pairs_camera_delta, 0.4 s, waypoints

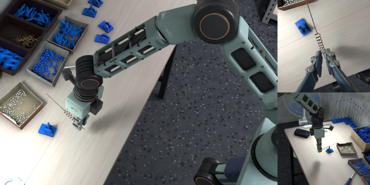R -175 89 1390, -18 50 85, 54 -67 51, 11. Camera 1295, 10 -56 -83

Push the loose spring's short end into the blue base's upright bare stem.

position x=+12 y=-6 z=-16 rotation rx=+10.6 ry=-6.4 rz=+17.2 grip=-11
